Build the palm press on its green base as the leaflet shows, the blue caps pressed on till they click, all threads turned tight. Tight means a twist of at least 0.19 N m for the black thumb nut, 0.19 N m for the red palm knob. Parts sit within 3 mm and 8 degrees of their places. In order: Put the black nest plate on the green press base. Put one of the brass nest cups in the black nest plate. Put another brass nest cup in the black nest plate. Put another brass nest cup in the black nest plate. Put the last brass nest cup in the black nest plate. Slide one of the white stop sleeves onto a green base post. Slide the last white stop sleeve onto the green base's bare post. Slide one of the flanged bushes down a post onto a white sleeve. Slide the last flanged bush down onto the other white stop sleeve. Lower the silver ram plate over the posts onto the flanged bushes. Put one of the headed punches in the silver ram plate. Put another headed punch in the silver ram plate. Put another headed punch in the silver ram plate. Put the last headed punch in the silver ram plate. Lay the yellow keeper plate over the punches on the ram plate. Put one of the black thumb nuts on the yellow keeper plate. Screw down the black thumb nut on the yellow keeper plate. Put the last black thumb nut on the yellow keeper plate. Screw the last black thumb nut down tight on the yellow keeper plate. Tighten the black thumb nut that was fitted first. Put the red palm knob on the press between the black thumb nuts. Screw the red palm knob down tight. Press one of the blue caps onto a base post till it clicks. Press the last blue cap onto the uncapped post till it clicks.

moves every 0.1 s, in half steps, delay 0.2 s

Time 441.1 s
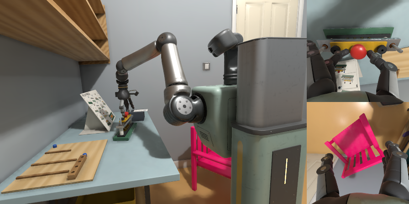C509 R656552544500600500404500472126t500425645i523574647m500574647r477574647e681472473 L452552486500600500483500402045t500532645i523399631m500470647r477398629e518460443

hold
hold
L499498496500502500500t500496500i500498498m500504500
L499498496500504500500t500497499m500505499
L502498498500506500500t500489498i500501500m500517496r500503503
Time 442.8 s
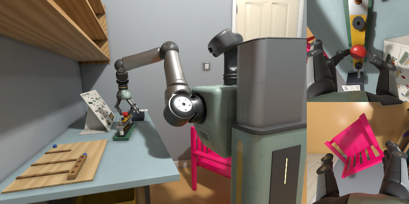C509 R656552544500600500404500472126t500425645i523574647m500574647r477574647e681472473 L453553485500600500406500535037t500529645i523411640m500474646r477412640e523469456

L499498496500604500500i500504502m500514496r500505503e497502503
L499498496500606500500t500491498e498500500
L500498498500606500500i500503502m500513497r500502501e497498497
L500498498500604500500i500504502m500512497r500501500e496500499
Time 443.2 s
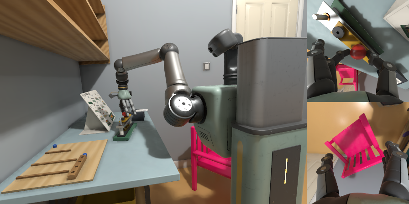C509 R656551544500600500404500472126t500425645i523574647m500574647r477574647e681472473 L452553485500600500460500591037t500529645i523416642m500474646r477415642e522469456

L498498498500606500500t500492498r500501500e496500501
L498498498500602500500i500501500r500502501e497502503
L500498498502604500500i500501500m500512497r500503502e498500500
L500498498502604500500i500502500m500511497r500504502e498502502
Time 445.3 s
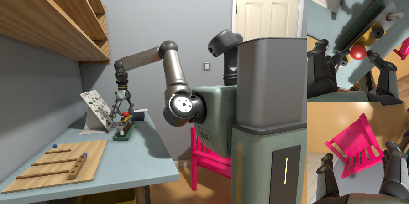C509 R656551544500600500404500472126t500425645i523574647m500574647r477574647e681472473 L452553485500600500569500572043t500532645i523422645m500471647r477420645e521465451

L500500498500394500500t500499500i500486492m500499500r500487492
L502498498500398500500i500486492r500483489e493490485
L502498498500396500500i500484490r500487491e497496495
L500500500500396500500i500488491r500490492e498502502
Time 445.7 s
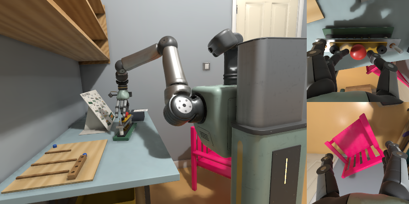C509 R656551544500600500404500472126t500425645i523574647m500574647r477574647e681472473 L452552485500600500487500599045t500532645i523411639m500470647r477409638e520462446

L500500500500394500500i500491493r500494495
L500500498500396500500r500496496e498500500
L500498498500396500500e501504506
L500500500500394500500e499504506
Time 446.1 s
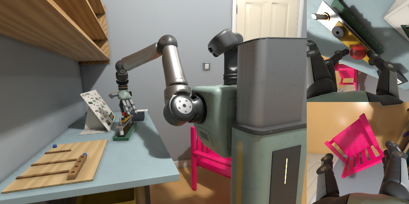C509 R656552544500600500404500472126t500425645i523574647m500574647r477574647e681472473 L453553485500600500427500568045t500532645i523401632m500470647r477399631e519461446

L500498500500396500500r500499499e499502504
L500498498500396500500r500499500e499502504
L500498498500394500500e496500499
L500500498500396500500e496502501
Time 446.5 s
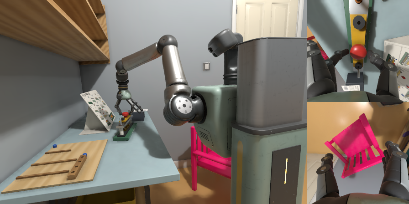C509 R656551544500600500404500472126t500425645i523574647m500574647r477574647e681472473 L453553485500600500400500496045t500532645i523401632m500470647r477398629e520462446

L498500498500394500500e496500501
L498498498500396500500e496500501
L500498498502398500500
L500500498502404500500
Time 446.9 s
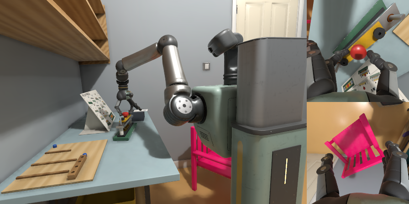C509 R656551544500600500404500472126t500425645i523574647m500574647r477574647e681472473 L452553486500600500433500426045t500532645i523401632m500470647r477397629e519461446

L500500498500440500500
hold
L500498498500496500500
hold
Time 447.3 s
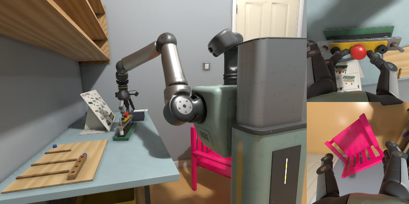C509 R656551544500600500404500472126t500425645i523574647m500574647r477574647e681472473 L452553486500600500483500401045t500532645i523401632m500470647r477397629e518460443

hold
L499500496500504500500t500498500m500502500
L500500498500506500500t500495500m500506500
L500498498500506500500
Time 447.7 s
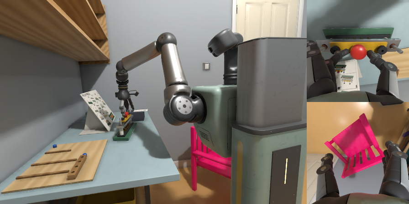C509 R656552544500600500404500472126t500425645i523574647m500574647r477574647e681472473 L452552486500600500483500401045t500532645i523401632m500470647r477397629e518460443

L500498498500510500500t500499500m500501500
L500498498500522500500t500496499m500506498
L500498498500534500500t500491498i500500499m500513496r500503503
L500500498500536500500t500487496i500503503m500520493r500507506
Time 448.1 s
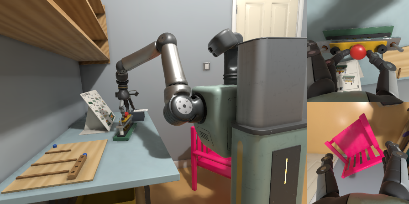C509 R656551544500600500404500472126t500425645i523574647m500574647r477574647e681472473 L452553485500600500476500403040t500530645i523401632m500473647r477397629e519460444

L500500498500532500500i500506505r500508506
L500498498502532500500t500486496i500506504m500520494r500507506
L500498498502532500500i500505504r500506505
L500498498500532500500i500504503r500507504
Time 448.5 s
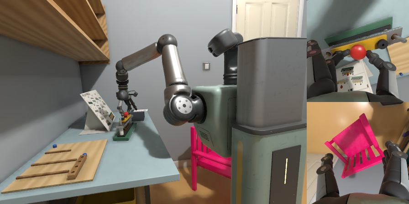C509 R656552544500600500404500472126t500425645i523574647m500574647r477574647e681472473 L452553485500600500452500412036t500529645i523405636m500475646r477404635e520461446

L500498498500532500500i500505503
L500498498500524500500i500503502r500503502
L500498498500498500500
Li500502501
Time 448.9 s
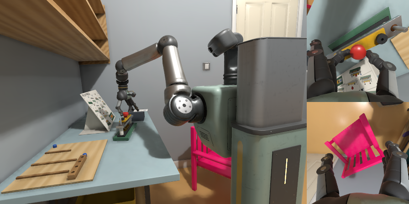C509 R656552544500600500404500472126t500425645i523574647m500574647r477574647e681472473 L452553485500600500433500425036t500528645i523412640m500475646r477414642e520462447

hold
hold
Li500502501
Lt500488497i500502501m500518495
Lt500494499i500501500m500508498r500499499
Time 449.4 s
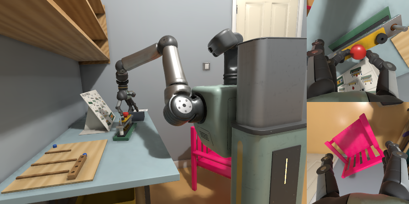C509 R656551544500600500404500472126t500425645i523574647m500574647r477574647e681472473 L452553485500600500436500423036t500528645i523416642m500475646r477414642e520462447

L500498498500498500500t500501500i500499500m500500501r500499500
Lm500499500
L500500498t500501500r500499499
Lt500501500m500499499
Lt500502500i500498498m500498500
Lt500505500i500496497m500494500r500497499
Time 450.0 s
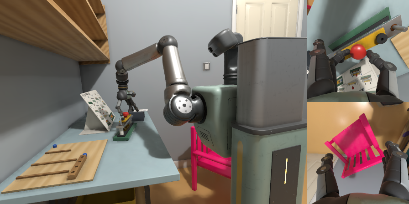C509 R656552544500600500404500472126t500425645i523574647m500574647r477574647e681472473 L452553485500600500437500423041t500531645i523414642m500472646r477414642e520462447

Li500490493m500495500r500490493
Lt500503500i500487491r500489492
Lt500499500i500484487m500501500r500488490
L499486496i500489491r500489491
L499468494t500493499i500494495m500511498r500493494
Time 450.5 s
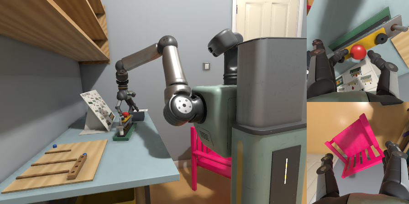C509 R656552544500600500404500472126t500425645i523574647m500574647r477574647e681472473 L452553485500600500437500423049t500534645i523406637m500468647r477408638e520462447

L491460479500506500500t500498500i500495496m500502500r500494495
L483462459500514500500t500496499m500505499
L472476436502522500500t500500501m500497501
L466492417500528500500
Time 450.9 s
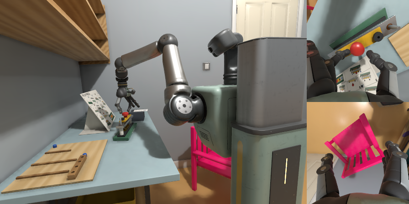C509 R656552544500600500404500472126t500425645i523574647m500574647r477574647e681472473 L451546482500600500434500425039t500530645i523399631m500474646r477401632e520460443

L462504406500532500500r500499499
L459514404500532500500t500501500
L459520402500532500500
L461526404498534500500r500499499
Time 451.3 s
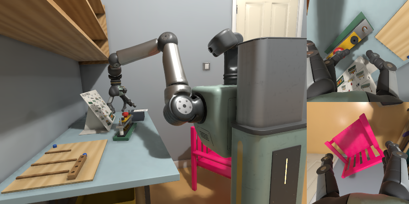C509 R656552544500600500404500472126t500425645i523574647m500574647r477574647e681472473 L443545465500600501419501441041t500531645i523399630m500472647r477398630e518460443

L462530406498532500500
L462534406498532500500r500498498
L462538408498532500500
L462540408500532502500e441518502
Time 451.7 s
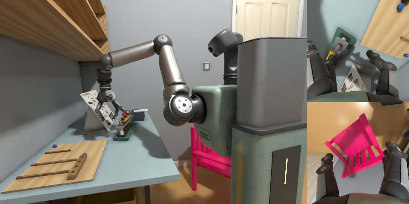C509 R656551544500600500404500472126t500425645i523574647m500574647r477574647e681472473 L434552441501600501406501466042t500531645i523399630m500471647r477399631e509463446

L462544410500530502500e438518497
L465544413498528500500
L469544423498526500500
L474540434500524502500
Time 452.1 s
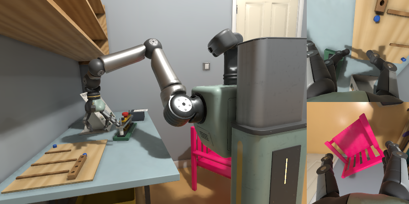C509 R656551544500600500404500472126t500425645i523574647m500574647r477574647e681472473 L426561424500600501401501485042t500531645i523399630m500471647r477399631e495467445

L479534447500520502500
L483528457498514500500
L487522468498510500500
L491514479500508502500
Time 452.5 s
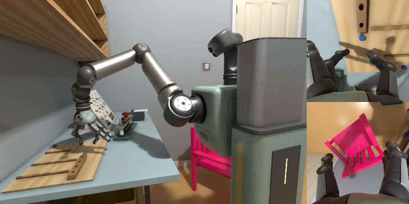C509 R656551544500600500404500472126t500425645i523574647m500574647r477574647e681472473 L420569411500600501400500502042t500531645i523399630m500471647r477399631e483472443

L497508486
hold
hold
hold
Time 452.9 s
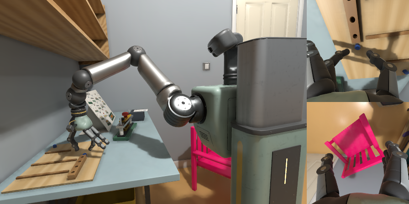C509 R656551544500600500404500472126t500425645i523574647m500574647r477574647e681472473 L419573407500600501400500507042t500531645i523399630m500471647r477399631e480473442

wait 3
L502498500
hold
hold
L500500500
hold
hold
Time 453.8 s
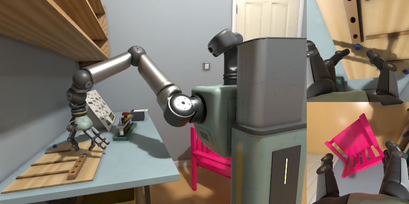C509 R656551544500600500404500472126t500425645i523574647m500574647r477574647e681472473 L419572407500600501400500506042t500531645i523399630m500471647r477399631e481473442

hold
Lt500496500m500504500r500498498
Lt500495500m500505500
Lt500495500m500505500
Lt500495500m500505500
Lt500499500m500502500
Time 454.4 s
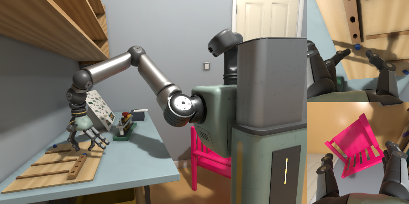C509 R656551544500600500404500472126t500425645i523574647m500574647r477574647e681472473 L419573407500600501400500506035t500528645i523399630m500475647r477400631e481473442

Lt500493498i500500499m500510497r500499499
Lt500498500i500499499m500501500r500498498
Lt500497499m500504499
Lt500493498i500500499m500510497r500500499
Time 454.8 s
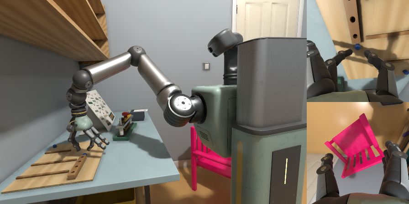C509 R656551544500600500404500472126t500425645i523574647m500574647r477574647e681472473 L419573407500600501400500506024t500523644i523401632m500482645r477400632e481473442

Lt500500501i500496496m500498501r500496496
Lr500496496
Li500496496r500494494
Li500496496r500496496
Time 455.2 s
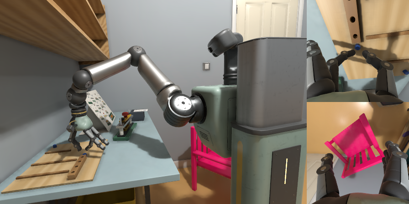C509 R656551544500600500404500472126t500425645i523574647m500574647r477574647e681472473 L419573407500600501400500506021t500521644i523401633m500483646r477402633e481473442

L502504498
L503512497
L503520495500500498500i500496496
L501522496
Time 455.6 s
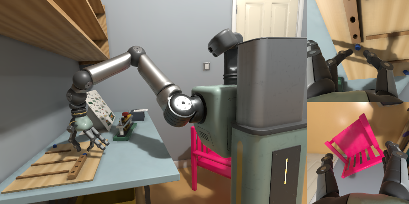C509 R656551544500600500404500472126t500425645i523574647m500574647r477574647e681472473 L419574407500600501400500506026t500523645i523402633m500479647r477402633e480474443

L500520498r500496496
L500514500
L502508500i500496496
L502502498
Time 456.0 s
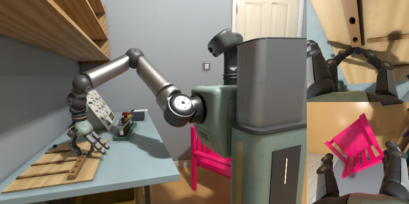C509 R656551544500600500404500472126t500425645i523574647m500574647r477574647e681472473 L419578407501600500400501506026t500523645i523402633m500479647r477402633e478476443

Lr500494494
hold
Li500496496r500496496
Lt500496500i500495496m500504500
Lt500494500m500505500r500496497
Lm500505500
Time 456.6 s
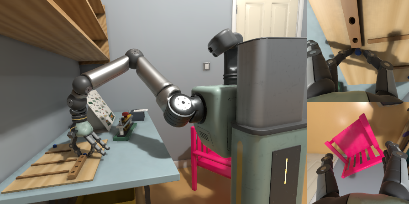C509 R656551544500600500404500472126t500425645i523574647m500574647r477574647e681472473 L419579407501600500400501506025t500523645i523402633m500480647r477402633e478476443

Lt500494500m500505500
Lt500497499m500503499
Lt500495498i500501501m500507497r500501500
Li500504503r500503503
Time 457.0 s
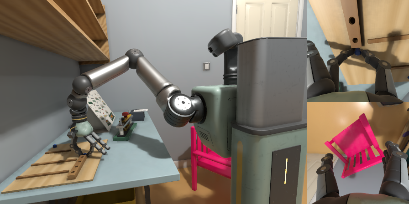C509 R656551544500600500404500472126t500425645i523574647m500574647r477574647e681472473 L419579407501600500400501506015t500517645i523398630m500484647r477399631e478476443

Lt500495498i500505504m500508497r500504503
Li500505504m500507498r500503502
Li500506505r500503502
Li500506505r500505504
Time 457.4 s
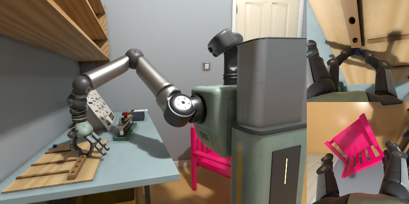C509 R656551544500600500404500472126t500425645i523574647m500574647r477574647e681472473 L419579407501600500400501506014t500517645i523403634m500485646r477404635e478476443

L502492502i500504503r500506504
L504480507i500501500r500504503
L509464521i500499499r500501500
L514454536r500501500
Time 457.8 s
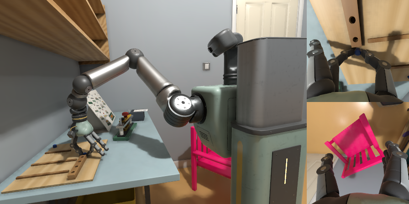C509 R656551544500600500404500472126t500425645i523574647m500574647r477574647e681472473 L419577408501600500400501506014t500516645i523409639m500485646r477410639e479475444

L520446553
L523440569r500504502
L525436580e572470509
L529442586e569474506
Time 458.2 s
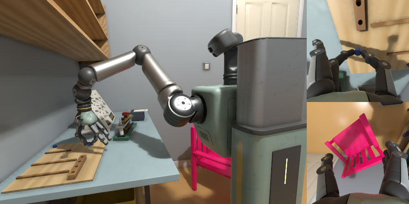C509 R656551544500600500404500472126t500425645i523574647m500574647r477574647e681472473 L423566419500600500400500507014t500516645i523410640m500485646r477411639e490470447

L529448590e562480505
L530454592e554484503
L530460594e547486500
L533464597
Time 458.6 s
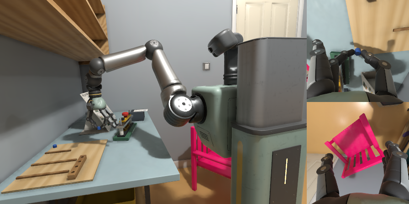C509 R656551544500600500404500472126t500425645i523574647m500574647r477574647e681472473 L429554439500600500400500506014t500516645i523410639m500485646r477414640e504465448

L533468597
L531472600
L532478602
L531482600
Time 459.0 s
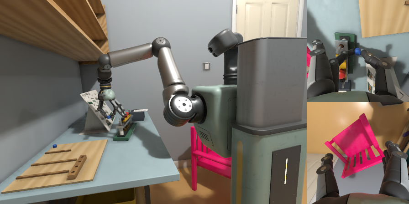C509 R656551544500600500404500472126t500425645i523574647m500574647r477574647e681472473 L437547461500600500400500506014t500516645i523410639m500485646r477414640e512463448

L532486602
L532490602
L533496599
L533500599
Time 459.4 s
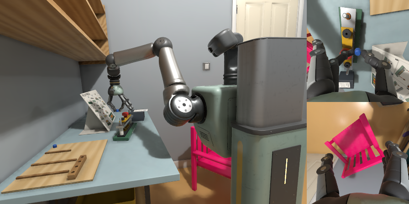C509 R656552544500600500404500472126t500425645i523574647m500574647r477574647e681472473 L444544484500600499400500506014t500516645i523410639m500485646r477414641e513464449

L529504590
L526506582
L520506567
L518506555e478524523
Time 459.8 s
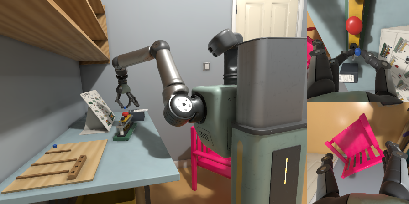C509 R656552544500600500404500472126t500425645i523574647m500574647r477574647e681472473 L451545504500600499400500506014t500516645i523410639m500485646r477414641e509467452

L513506540e484522520
L510506529e486514513
L506502517e489508506
hold
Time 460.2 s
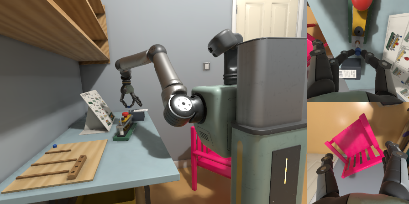C509 R656552544500600500404500472126t500425645i523574647m500574647r477574647e681472473 L454546514500600500400501506014t500516645i523410639m500485646r477414641e506471455

hold
L500500498500502500500
hold
hold
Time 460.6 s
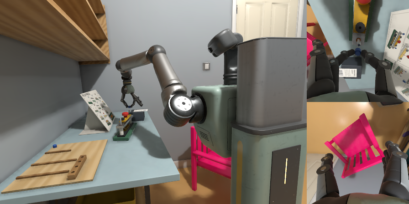C509 R656551544500600500404500472126t500425645i523574647m500574647r477574647e681472473 L455546515500600500400500507014t500516645i523410639m500485646r477414641e506471455

hold
hold
L499498494
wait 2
L500500498
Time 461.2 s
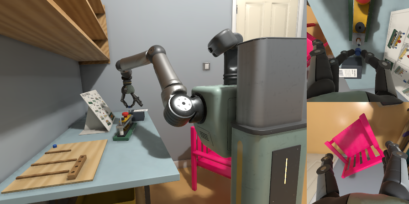C509 R656552544500600500404500472126t500425645i523574647m500574647r477574647e681472473 L454546515501600500400501507014t500516645i523410639m500485646r477414641e506471455

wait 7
L501500496
L500502492
L497504488
L497504486498498500500
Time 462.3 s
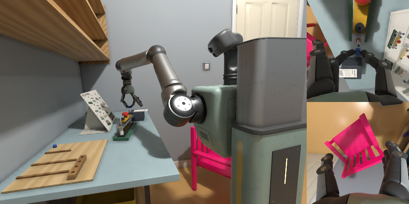C509 R656552544500600500404500472126t500425645i523574647m500574647r477574647e681472473 L455547515501600500400501507014t500516645i523410639m500485646r477414641e507471455

L497504488
L498506492
L501506494
L501506496
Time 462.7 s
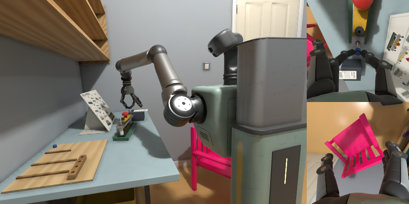C509 R656551544500600500404500472126t500425645i523574647m500574647r477574647e681472473 L454548513500600499400500506014t500516645i523410639m500485646r477414641e508471456

L499504496
L500504498
L500504498
L500504498
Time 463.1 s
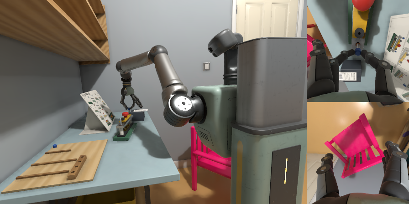C509 R656552544500600500404500472126t500425645i523574647m500574647r477574647e681472473 L454549512500600499400500506014t500516645i523410639m500485646r477414641e508471456

L499504496
L499504496
L500506498
hold
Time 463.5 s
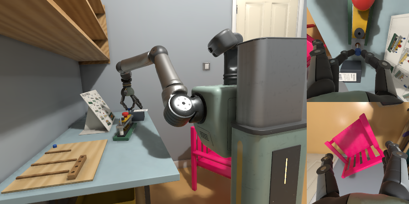C509 R656552544500600500404500472126t500425645i523574647m500574647r477574647e681472473 L454550512500600499400500506014t500516645i523410639m500485646r477414641e509472457

L502502498
L501502496
hold
hold
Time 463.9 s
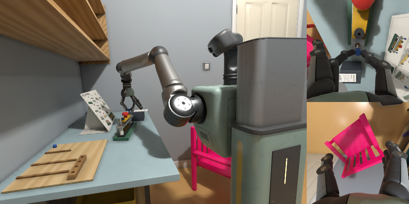C509 R656552544500600500404500472126t500425645i523574647m500574647r477574647e681472473 L454551513500600499400500506014t500517645i523410639m500485646r477414641e509472457

L500498498
hold
hold
hold
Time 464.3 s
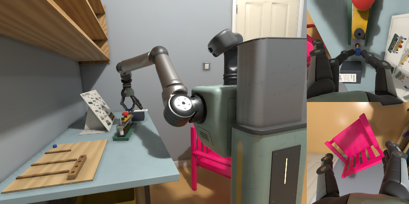C509 R656552544500600500404500472126t500425645i523574647m500574647r477574647e681472473 L454551513500600499400500506014t500517645i523410639m500485646r477414641e509472457

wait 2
Lt500492497i500496497m500512495r500499500
L501500496t500487495m500521491r500500501
Lt500483493i500498499m500525487r500504502
Li500499500m500525488
